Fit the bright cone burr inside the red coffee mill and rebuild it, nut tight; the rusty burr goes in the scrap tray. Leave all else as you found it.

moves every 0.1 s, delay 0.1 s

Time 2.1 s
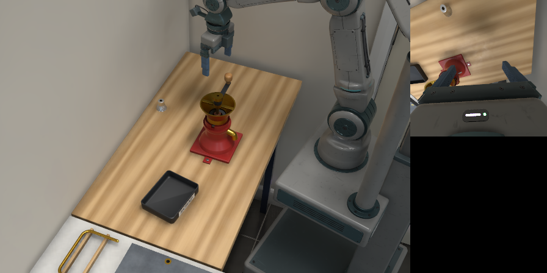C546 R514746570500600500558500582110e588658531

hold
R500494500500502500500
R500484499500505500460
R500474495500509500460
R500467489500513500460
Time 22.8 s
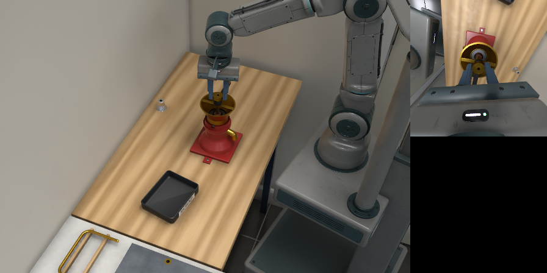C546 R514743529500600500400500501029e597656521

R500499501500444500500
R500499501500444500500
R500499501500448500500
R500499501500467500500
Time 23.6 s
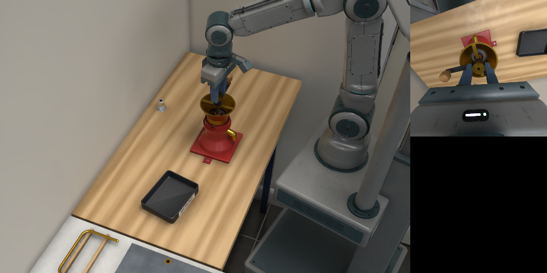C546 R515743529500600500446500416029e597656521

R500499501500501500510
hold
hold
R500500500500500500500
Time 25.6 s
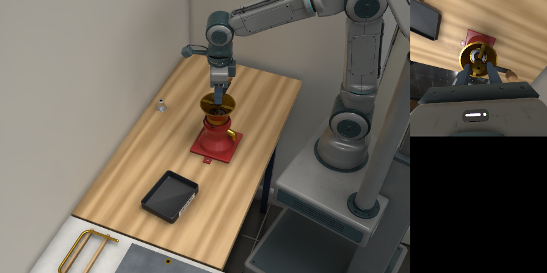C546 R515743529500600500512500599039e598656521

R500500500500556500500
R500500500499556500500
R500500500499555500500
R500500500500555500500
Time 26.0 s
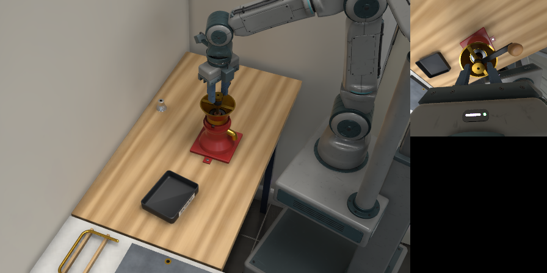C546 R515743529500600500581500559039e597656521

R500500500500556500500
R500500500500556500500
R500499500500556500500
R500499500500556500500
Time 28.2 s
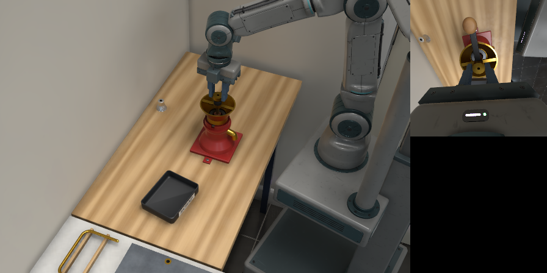C546 R515743529500600500593500464029e597656521

R500500500500444500500
R500499500500444500500
R501499500500444500500
R501499500500444500500
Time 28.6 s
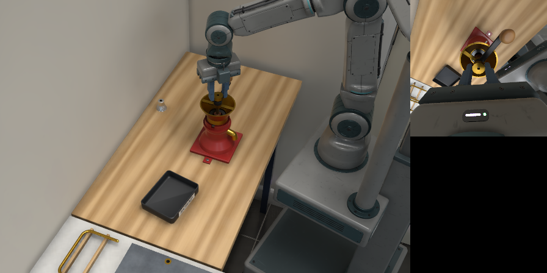C546 R514743529500600500590500544029e597656521

R501499500500444500500
R501499500500444500500
R501499501500444500500
R501499501500444500500
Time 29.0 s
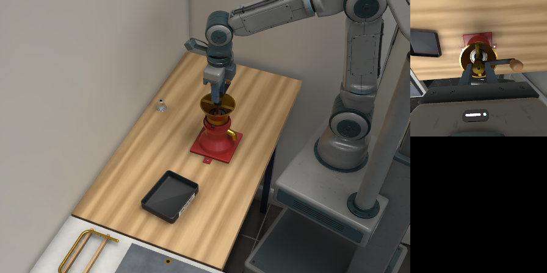C546 R514743529500600500529500596029e598656521

R501499501500445500500
R501499501500445500500
R501499501500444500500
R501499501500444500500
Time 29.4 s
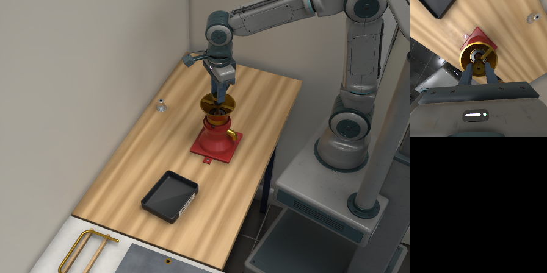C546 R514743529500600500450500586029e598656521

R501499501500444500500
R501499501500444500500
R501499501500444500500
R501499501500444500500
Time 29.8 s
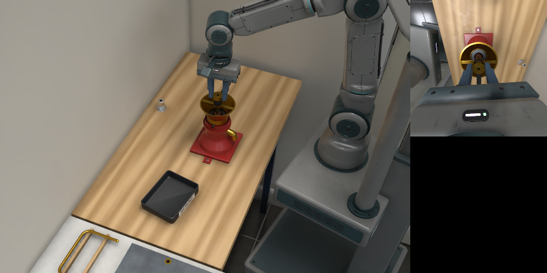C546 R514743529500600500402500522029e598656521

R501499501500444500500
R500499501500445500500
R500499501500445500500
R500499501500448500500
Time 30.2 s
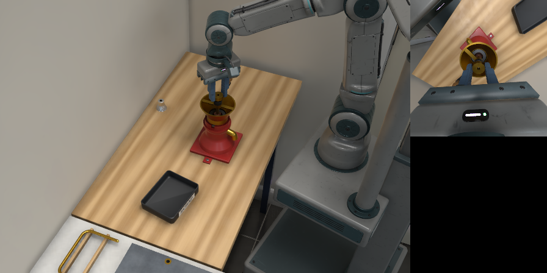C546 R515743529500600500418500443029e597656521

R500499501500467500500
R500499501500487500500
hold
hold
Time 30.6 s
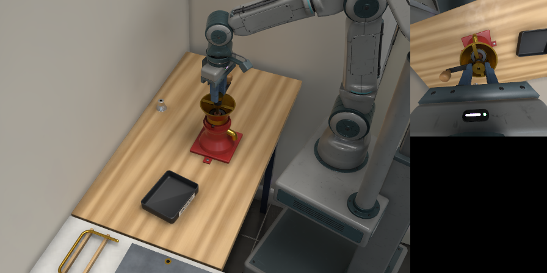C546 R515743529500600500447500415029e597656521

R500499501500501500510
hold
hold
hold
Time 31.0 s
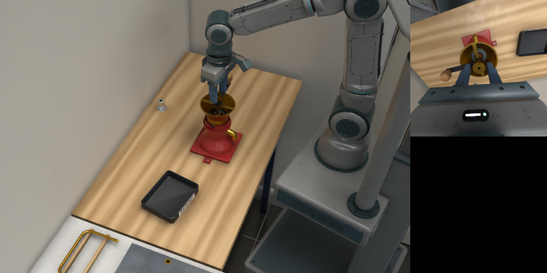C546 R515743529500600500446500416039e597656521

R500500500500504500500
R500500500500523500500
R500500500500543500500
R500500500500553500500
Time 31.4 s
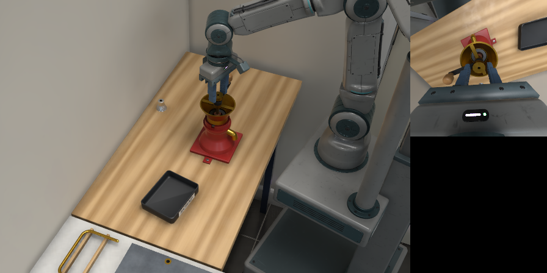C546 R514743529500600500428500430039e597656521

R500500500500556500500
R500500500500556500500
R501500500500556500500
R501500500500556500500
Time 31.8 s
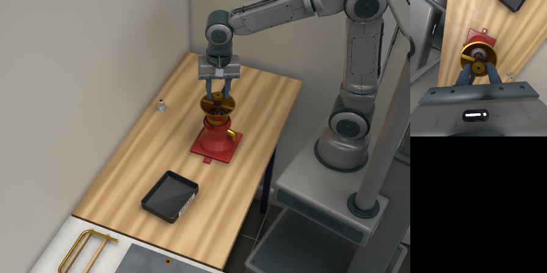C546 R514743529500600500400500504039e598656521

R500500500500556500500
R500500500500556500500
R500500500500556500500
R500500500500555500500
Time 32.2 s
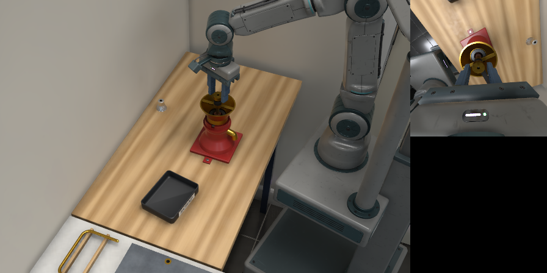C546 R515743529500600500435500576039e598656521

R500500500500555500500
R500500500500556500500
R500500500500556500500
R500500500499556500500
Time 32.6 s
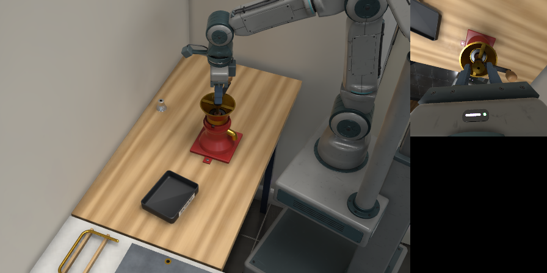C546 R515743529500600500512500599039e598656521

R500500500499556500500
R500500500500556500500
R500500500500556500500
R500500500500555500500
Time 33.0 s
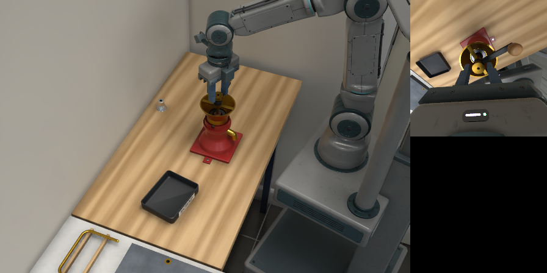C546 R515743529500600500581500559039e598656521

R500500500500555500500
R500500500500556500500
R500500500500556500500
R500500501500556500500
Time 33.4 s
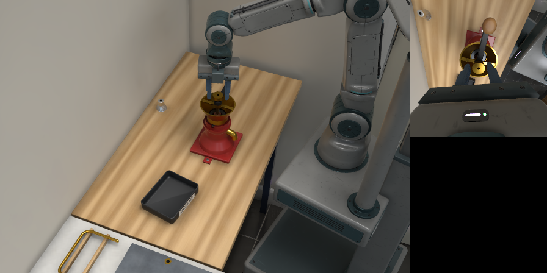C546 R515743529500600500598500481039e597656521

R500500501500556500500
R500500500500556501500
R500500500500552501500
R500500500500533500500
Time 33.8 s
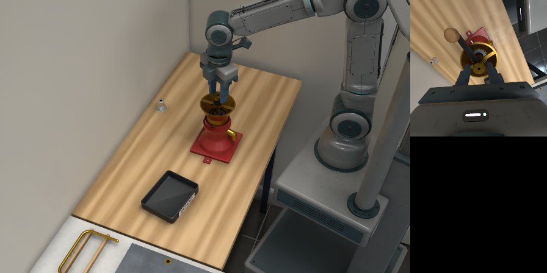C546 R514743529500600500553500415039e597656521

hold
hold
R501500500500500500461
hold
